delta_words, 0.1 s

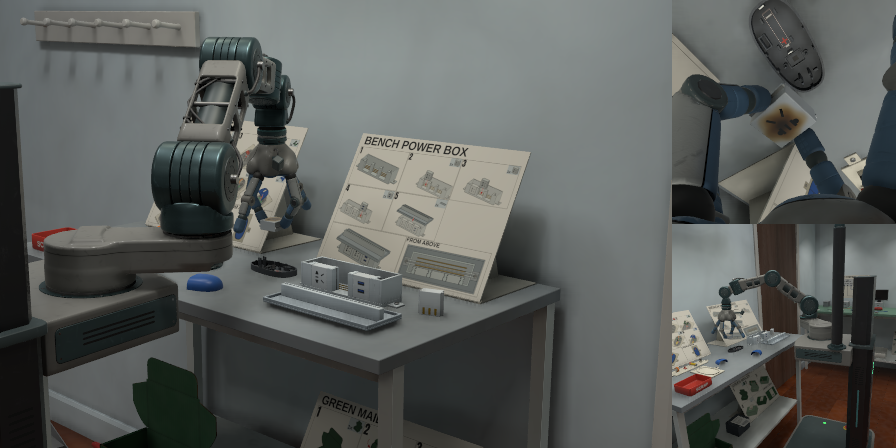R -127 420 2006, 1 100 4, -82 -2 57, 36, tips 0 -28 157, 110 0 149, 0 27 157, -113 0 147. Base. Camera 523, 0 21 98, 100 0 0

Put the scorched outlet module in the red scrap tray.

R left 42 up 17 away 8 tipaway 3 cw 2 close 15t500503499i501500499m500495498r500500500 B500500500
